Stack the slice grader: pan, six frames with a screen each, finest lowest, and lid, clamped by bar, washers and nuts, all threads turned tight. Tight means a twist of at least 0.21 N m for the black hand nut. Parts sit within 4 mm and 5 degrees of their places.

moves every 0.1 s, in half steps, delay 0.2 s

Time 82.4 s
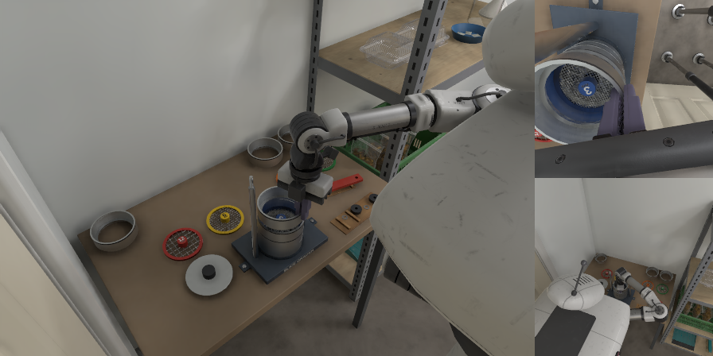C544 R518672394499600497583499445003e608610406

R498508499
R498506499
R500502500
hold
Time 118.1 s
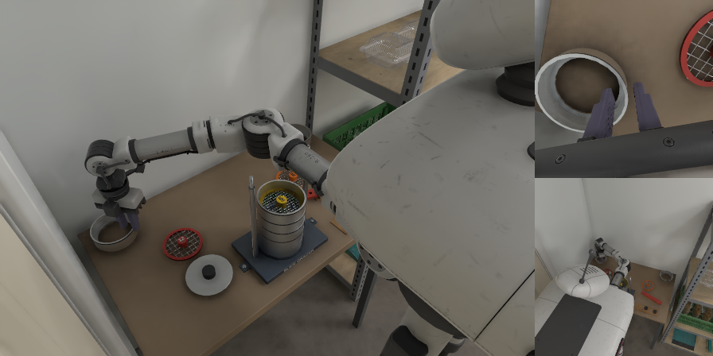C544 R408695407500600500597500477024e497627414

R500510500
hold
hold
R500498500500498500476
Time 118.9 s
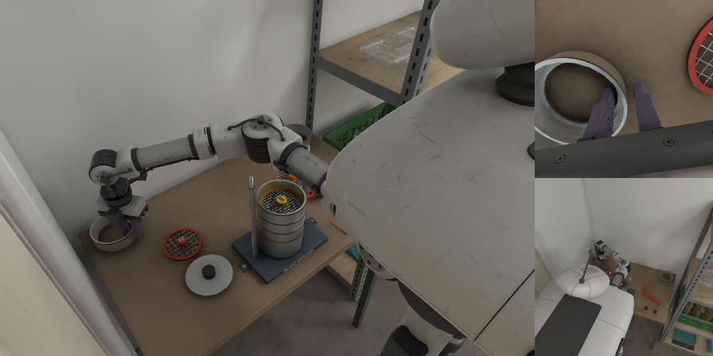C544 R408701407500600500597500478024e497630414

hold
hold
hold
R500492500
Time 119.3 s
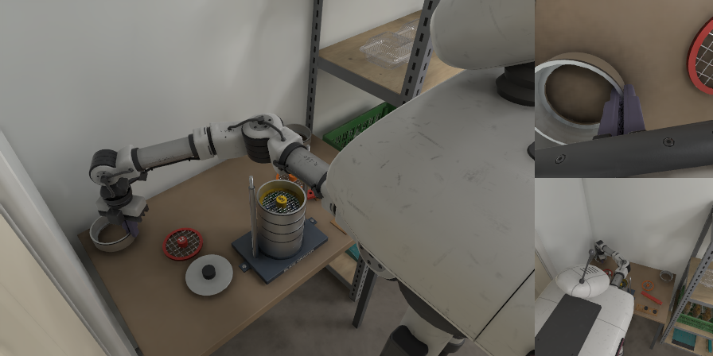C544 R408701407500600500597500477003e497630414

R500480500
R500458500
R500442500
R499430502
R500428500
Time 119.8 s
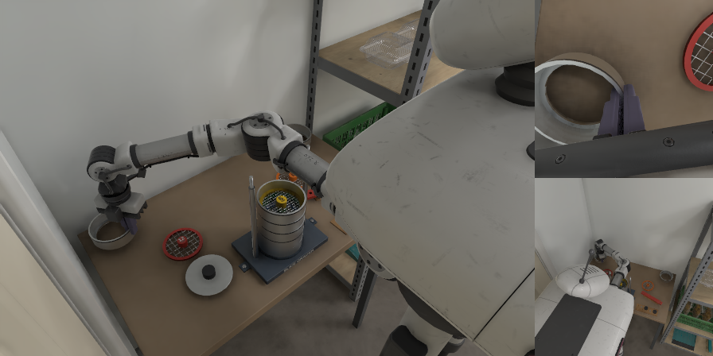C544 R408696407500600500597500477003e497628414

R500438500
R500456500
R498472499
R498484499
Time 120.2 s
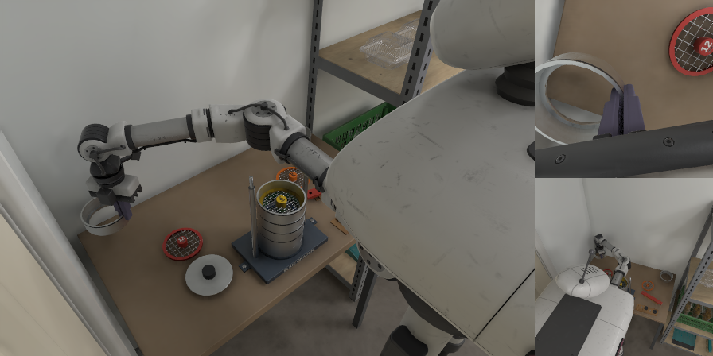C544 R408682407500600500597500477003e497621414

hold
hold
hold
B495500500
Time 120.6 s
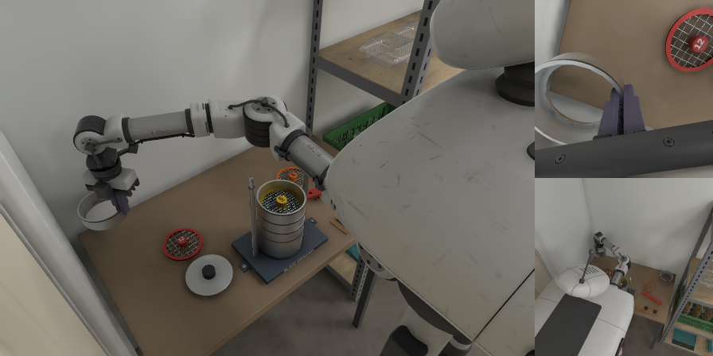C544 R408678407500600500597500477003e497619414

B484500500
B472500500
B467500500
B475500500
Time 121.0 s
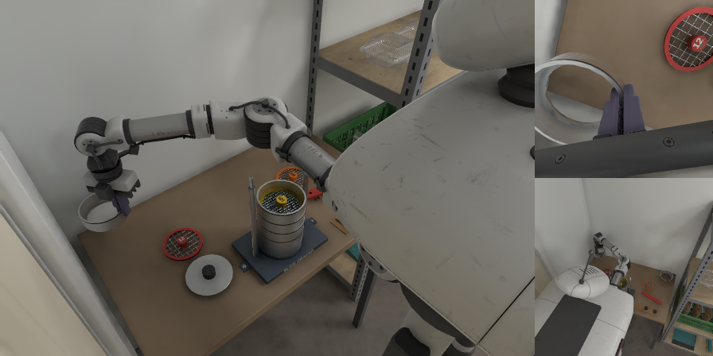C544 R409679405501600499597499477003e499619412

R499500502
hold
hold
hold
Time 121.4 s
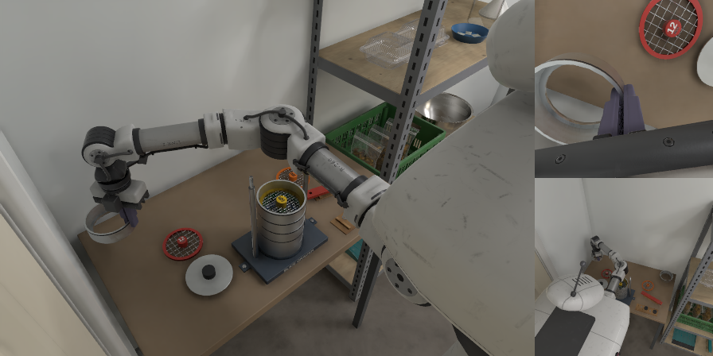C544 R416677396500600500597500477003e505619404

hold
hold
hold
R500486500
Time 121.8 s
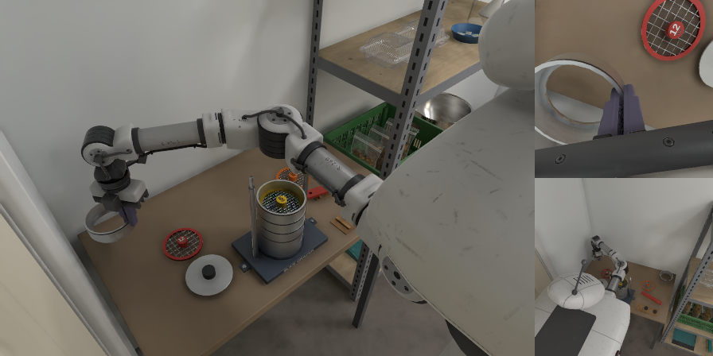C544 R416678397500600500597500477003e505619404

R501468498
R502442501
R508424502
R526424503499502502500
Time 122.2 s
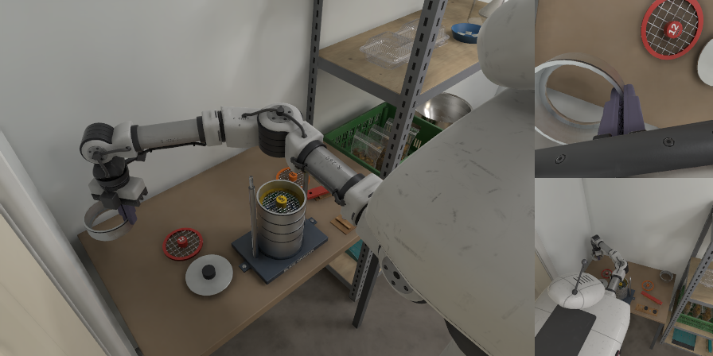C544 R416675397500600500597500477003e505617404

R550438504500506500500
R577458510500508500500
R598474512500508500500
R610482512500510500500
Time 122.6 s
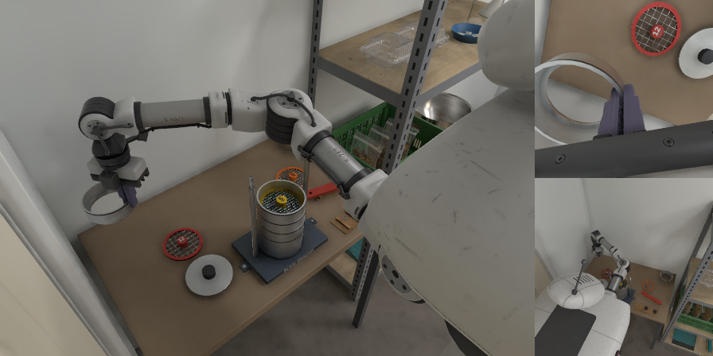C544 R421660397500600500597500475003e511609407

R612486511498510499500
R611486510498510499500
R610488512498512499500
R610486512500512500500
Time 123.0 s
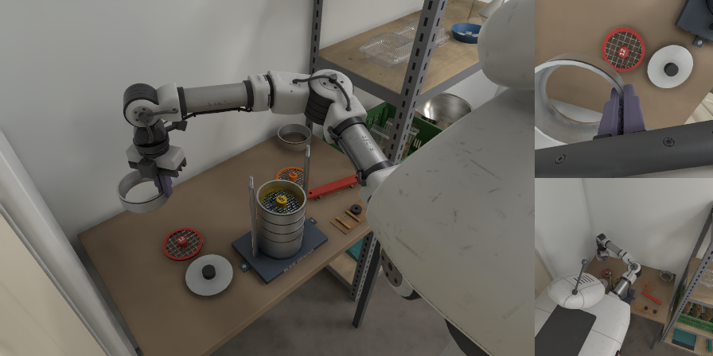C544 R443656400499600500595501469003e532605416

R610486512500510500500
R610486512498510499500
R610486512498510499500
R611486510500510500500
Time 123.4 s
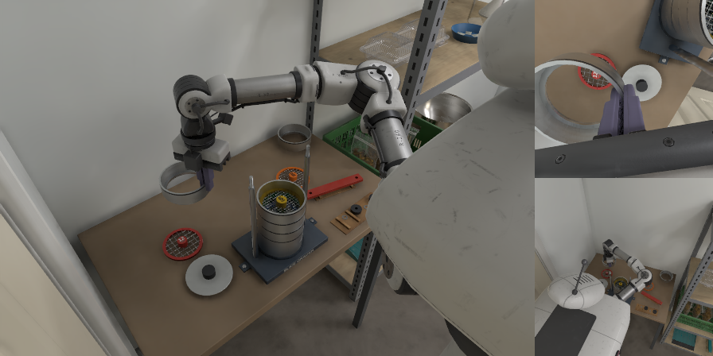C544 R467653402499600501592501461003e555603419

R611488510500510500500
R611488505498512499500
R610488498498512499500
R603490478500510500500
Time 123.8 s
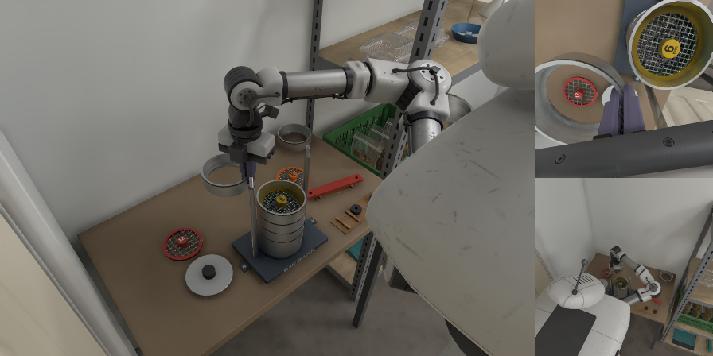C544 R491651404499600500589501455003e580602417

R592494461501510498500
R567504457499508497500
R541514463498506499500
R520518476
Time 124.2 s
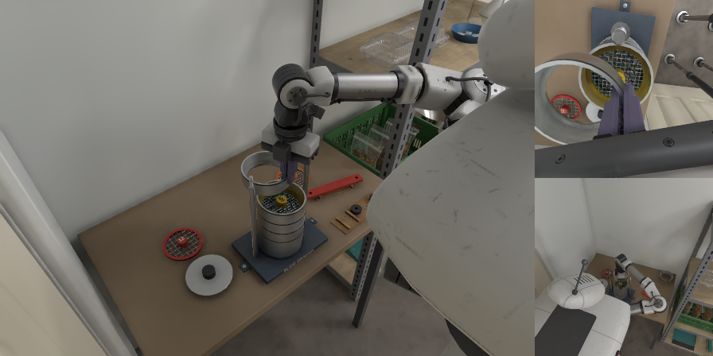C544 R512649400500600501585501447003e601603408

R507516490
R502510496
hold
hold
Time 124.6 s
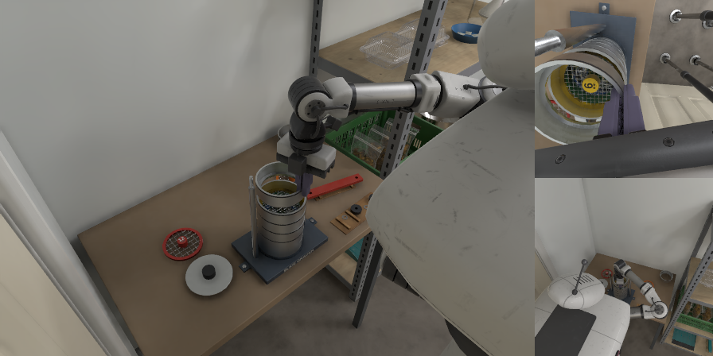C544 R518652394500600500584500445003e607605406

hold
R499504502498500504500
R499510502
R499514502496500503500
